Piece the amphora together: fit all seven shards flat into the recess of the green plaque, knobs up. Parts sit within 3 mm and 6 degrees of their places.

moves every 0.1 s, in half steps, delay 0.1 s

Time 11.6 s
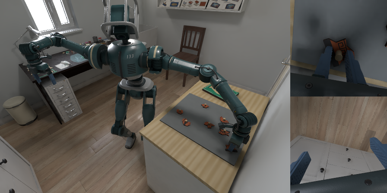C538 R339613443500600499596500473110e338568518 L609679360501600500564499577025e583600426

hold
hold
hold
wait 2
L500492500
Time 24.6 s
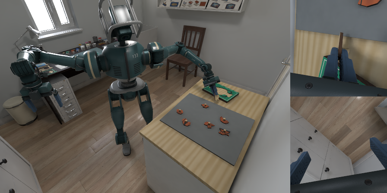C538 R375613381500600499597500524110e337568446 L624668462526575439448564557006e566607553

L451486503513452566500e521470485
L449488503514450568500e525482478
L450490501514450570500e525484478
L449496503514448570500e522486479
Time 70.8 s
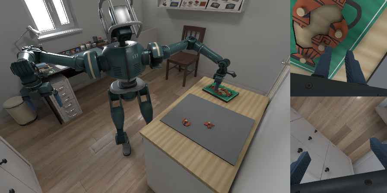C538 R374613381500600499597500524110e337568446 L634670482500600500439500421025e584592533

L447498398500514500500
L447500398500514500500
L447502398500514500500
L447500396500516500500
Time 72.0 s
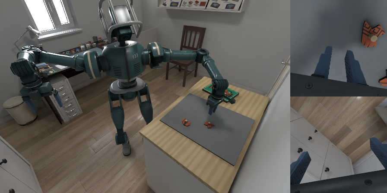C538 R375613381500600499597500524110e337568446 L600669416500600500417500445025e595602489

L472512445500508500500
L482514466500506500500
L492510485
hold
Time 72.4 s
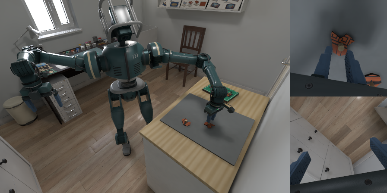C538 R374613381500600499597500524110e337568446 L594672403500600500413500451025e593605476

hold
hold
hold
L502518501
L502534501502500501500
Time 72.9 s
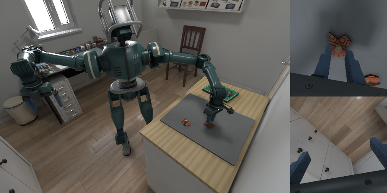C538 R374613381500600499597500524110e337568446 L593673402500600500413500451025e593605476

L500536500
L500526500
hold
L500504500
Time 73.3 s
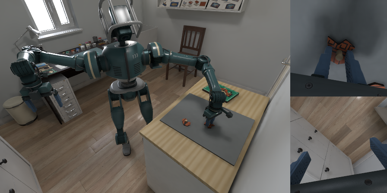C538 R375613381500600499597500524110e337568446 L594679402500600501413500451025e592607475

L500502500500500500475
hold
hold
hold
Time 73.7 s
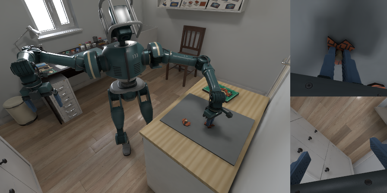C538 R374613381500600499597500524110e337568446 L594679402500600501413501451012e592607475

hold
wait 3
L500490500
L501480502
L506468510
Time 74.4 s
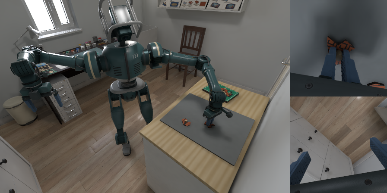C538 R375613381500600499597500524110e337568446 L594678403500600501413501451012e592607475

L514464525500498500500
L530462550499494502500
L542462574499492502500
L553470595500492500500
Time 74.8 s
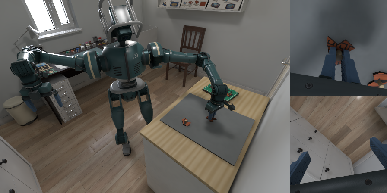C538 R374613381500600499597500524110e337568446 L598670410499600501414500449012e594604482

L558480605500492500500
L561492610502490501500
L561498610502490501500
L561502610502490501500
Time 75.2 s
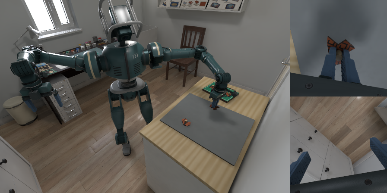C538 R375613381500600499597500524110e337568446 L611667433499600501418500443012e595600502

L561500610500490500500
L561500610500490500500e480486573
L561500610501490498500e476488566
L561500610501492498500e476488558
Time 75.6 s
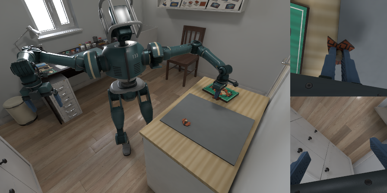C538 R374613381500600499597500524110e337568446 L624667457499600500422500437012e591595519

L563500611502492499500e476488549
L563500611502490501500e482494536
L562502608500490500500e483494531
L554504598500492500500e488496522
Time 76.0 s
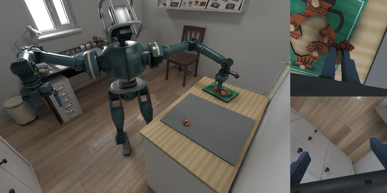C538 R374613381500600499597500524110e337568446 L637667481499600501427500432012e586593530

L546506583501492498500e492500514
L534512559501494498500
L521516537
L510522517
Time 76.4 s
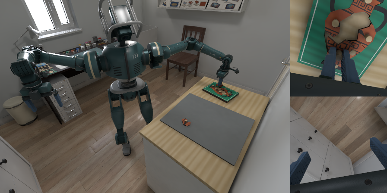C538 R375613381500600499597500524110e337568446 L646669497500600501430500428012e584593534

L503528505
L501526498
L500520500
L500512500
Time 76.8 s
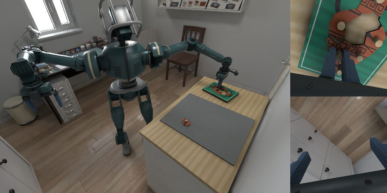C538 R375613381500600499597500524110e337568446 L646674498500600501430501428012e585594532

hold
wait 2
L500502500
L498506499500498500500
L498510499
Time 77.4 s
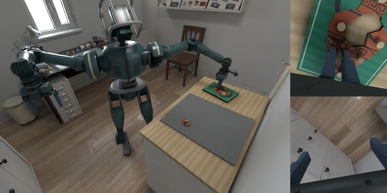C538 R375613381500600499597500524110e337568446 L646675498500600501430501428012e585594532

L500512500
L501510502
L499506502
L499502502
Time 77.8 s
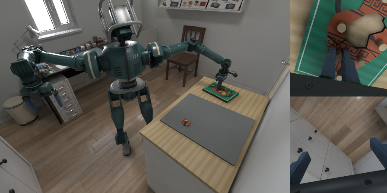C538 R375613381500600499597500524110e337568446 L646677499500600501431501428012e585594531

hold
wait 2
L499498502500500500514
hold
L500498500
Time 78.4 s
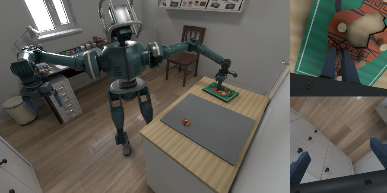C538 R375613381500600499597500524110e337568446 L646677499500600501431500428015e585594531

hold
L501498498
L500486500
L498474499
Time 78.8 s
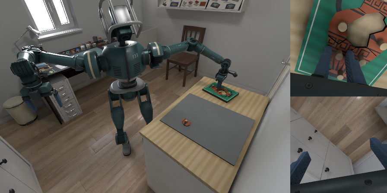C538 R375613381500600499597500524110e337568446 L646677499500600501431501428026e585594531

L490468491500502500500
L479470478500504500500
L460480458500506500500e492500514
L440492438500506500500
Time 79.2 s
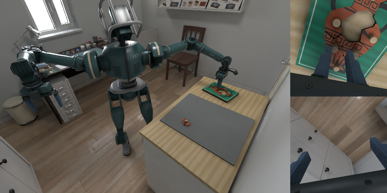C538 R375613381500600499597500524110e337568446 L644671496500600501430501429026e584592534

L424498421499508502500
L414498414499512502500
L409498409500512500500
L409500409500510500500e515506477
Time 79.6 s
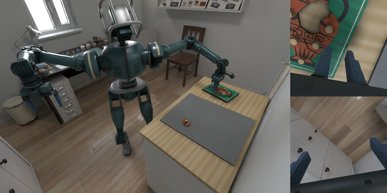C538 R375613381500600499597500524110e337568446 L629670481500600501425500434026e583592535

L409500407499512502500e519516468
L411500407498512501500
L409500409499512502500
L409498409499510502500
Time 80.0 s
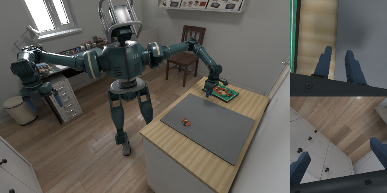C538 R375613381500600499597500524110e337568446 L609670460500600501420500440026e587593528

L409500409499510502500
L411500409500512500500
L411500409498512499500
L409500409498512499500
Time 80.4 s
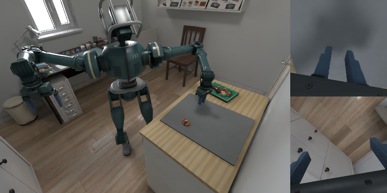C538 R375613381500600499597500524110e337568446 L590669441500600501415500447026e593597513

L409500407499512502500
L413502410499510502500e502518387
L421504418500510500500e494516395
L432504432498508499500
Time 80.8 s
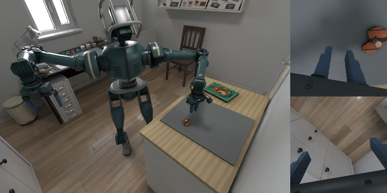C538 R375613381500600499597500524110e337568446 L570670421500600500411500454026e595602490

L451512451498506501500
L471514469
L485510486500502500500
L495504496
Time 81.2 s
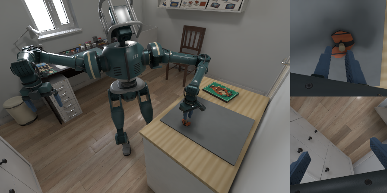C538 R374613381500600499597500524110e337568446 L560672409500600500409500459026e593605476

hold
hold
L502518499
L502534499502500501500
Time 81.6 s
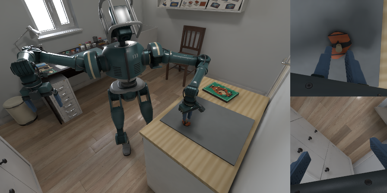C538 R375613381500600499597500524110e337568446 L559672409500600500409500459026e592606475

L500536500
L500526500
L502512501
L500504500
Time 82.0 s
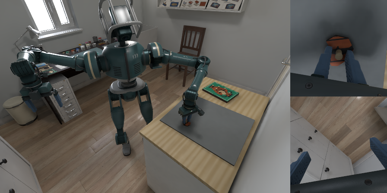C538 R375613381500600499597500524110e337568446 L559679409500600501409500459026e592608474

L500502500500500500475
hold
hold
hold
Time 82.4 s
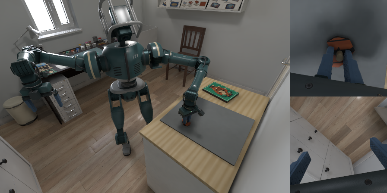C538 R375613381500600499597500524110e337568446 L559679409500600501409500459015e592608474

hold
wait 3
L499492502
L501480502
L511468507500492500500
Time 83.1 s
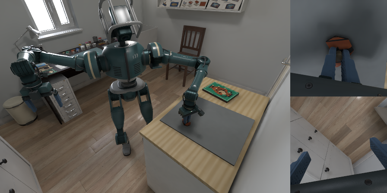C538 R375613381500600499597500524110e337568446 L559679409500600501409500459011e592608474

L522464517500478500500
L542462534500460500500
L562464552502442501500
L578470565502426501500
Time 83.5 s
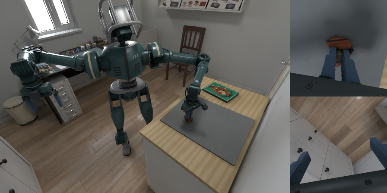C538 R374613381500600499597500524110e337568446 L564671413500600501417500445011e594605480

L588482574502416501500
L593492577501412498500
L593498577501412498500
L593500577501412498500
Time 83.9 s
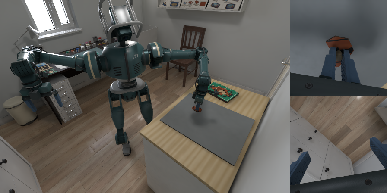C538 R375613381500600499597500524110e337568446 L582667428500600501463501407011e595600501

L595500578502412501500
L593500575502412501500
L593500575501412498500e485490556
L593500577501412498500
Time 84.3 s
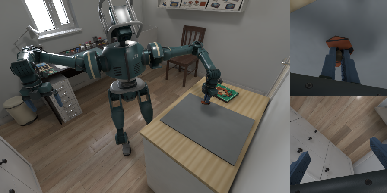C538 R375613381500600499597500524110e337568446 L602667445499600501528501404011e592596516

L593500577500412500500
L593502577502414501500
L593500575502414499500
L593500577501412498500
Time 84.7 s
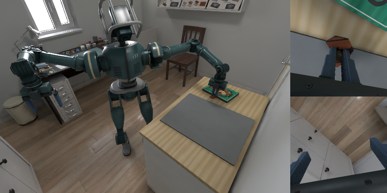C538 R374613381500600499597500524110e337568446 L622667462499600501581502442011e588594525

L591500575501414498500e499504504
L583504568501422498500e504508495
L570508556501432498500e505506489
L549512540501452498500
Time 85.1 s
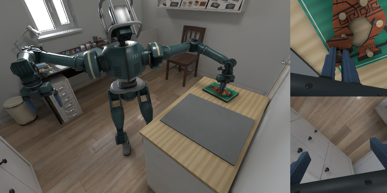C538 R375613381500600499597500524110e337568446 L642667478499600501600501502011e588594526

L530516525502472499500
L515522512502488499500
L505528504500496500500
L501526502
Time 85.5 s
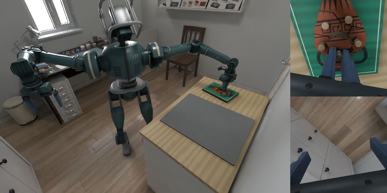C538 R375613381500600499597500524110e337568446 L649671484500600502596500527011e589595523

L501520502
L501510502
L500504500
hold
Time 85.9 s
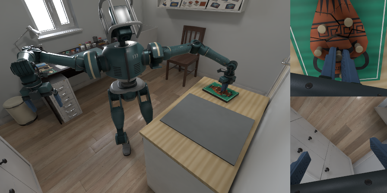C538 R375613381500600499597500524110e337568446 L650675485500600501596500527011e590596521

hold
L498502499
L499504498498500499500
L500508500
L500510500
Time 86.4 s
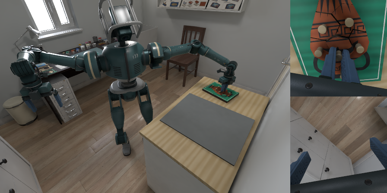C538 R375613381500600499597500524110e337568446 L649676485500600501596500527011e590595522

L501510498
L500508500
hold
hold
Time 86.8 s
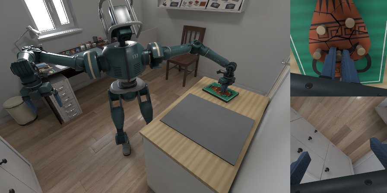C538 R374613381500600499597500524110e337568446 L650677485500600500596500527011e590596521

hold
L500500500
L500498500500500500514
hold
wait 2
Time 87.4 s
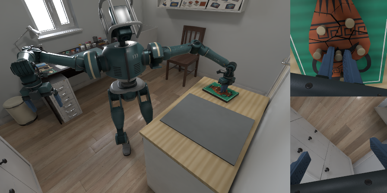C538 R375613381500600499597500524110e337568446 L650677485500600500596500527022e590596521

L500498500
L500486500
L499472502
L498462508
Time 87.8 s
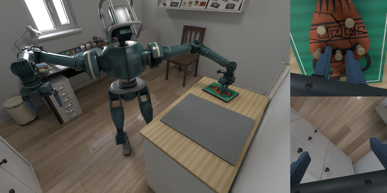C538 R375613381500600499597500524110e337568446 L649676485500600501596500527025e590595522

L495456519500500500540
L488446538500500500540e480488544
L483438555500500500540e470490558
L479430569500500500540
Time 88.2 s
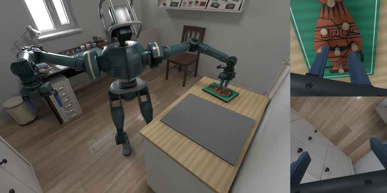C538 R375613381500600499597500524110e337568446 L648666489500600501596500527040e587593528

L475424576500500500540
L476426574500500500540
L480438565500500500540
L488456544499500502534
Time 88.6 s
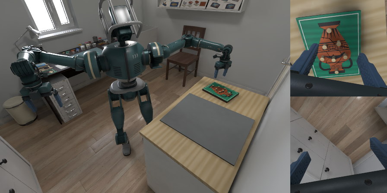C538 R374613381500600499597500524110e337568446 L643650505501600500596499527076e578589541

L493474525
L497488512
hold
hold
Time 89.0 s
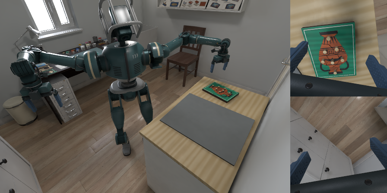C538 R375613381500600499597500524110e337568446 L641644511500600500596500527110e574586545

hold
hold
hold
hold
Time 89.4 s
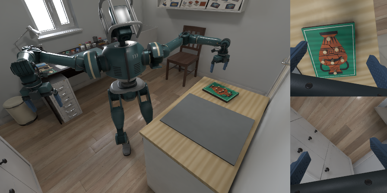C538 R375613381500600499597500524110e337568446 L641644511500600500596500527110e574586545

hold
hold
hold
hold
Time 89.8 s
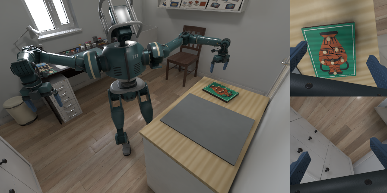C538 R375613381500600499597500524110e337568446 L641644511500600500596500527110e574586545

done
